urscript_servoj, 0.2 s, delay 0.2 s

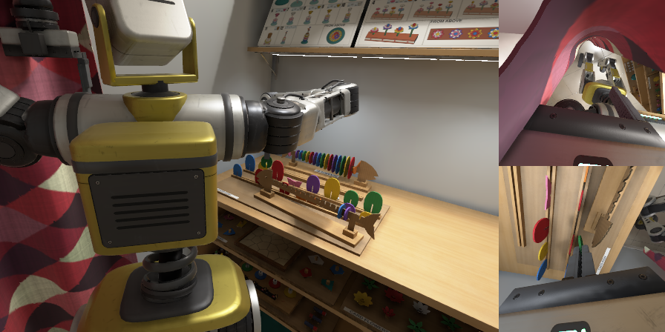R joints 100 57 -108 88 -85 81 144, 485 -340 167, 1 0 -100, -91 41 -1, 3. L joints 17 133 36 130 157 -94 52, 186 212 433, 0 0 -100, 0 -100 0, 110. Torso joints 440. Base. Camera -441 -54 520, 90 -21 -38, -21 -98 3
servoj([1.7460, 0.9994, -1.8793, 1.5355, -1.4749, 1.4091, 2.5089]) # right
rq_move(247) # right
servoj([0.3010, 2.3222, 0.6359, 2.2730, 2.7445, -1.6480, 0.9026]) # left
rq_move(0) # left
set_torso([0.440])
set_base([0.000, 0.000, 0.0000])

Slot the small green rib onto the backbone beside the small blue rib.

servoj([1.8269, 1.4118, -1.8814, 1.9142, -1.5525, 1.5061, 2.0955]) # right
rq_move(255) # right
servoj([0.3016, 2.3216, 0.6358, 2.2754, 2.7435, -1.6463, 0.9035]) # left
